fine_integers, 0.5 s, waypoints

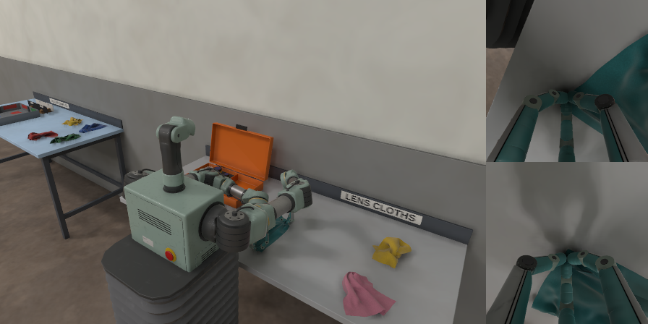R 636 -101 12, 3 0 -100, -100 9 -3, 3, tips 0 -10 143, 9 5 142, -8 3 142. L 381 -88 12, -2 0 -100, 44 90 -1, 0, tips 0 8 144, 5 -3 142, -6 -5 143. Base. Camera -569 -685 966, 74 52 -43, 58 -81 1
63589,-10062,1197,-21119,22998,-299,268,0,-981,14259,863,478,14201,-764,335,14194,38071,-8751,1228,-7007,-30407,124,0,0,810,14351,477,-267,14193,-638,-461,14347,0,0,0

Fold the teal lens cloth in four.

63428,-10104,2973,-21117,22999,-299,0,0,-216,13797,-309,-119,13442,335,-214,13457,38252,-8723,3015,-7006,-30391,134,39,0,-126,13874,-619,435,13407,868,446,13363,-2,-10,-1
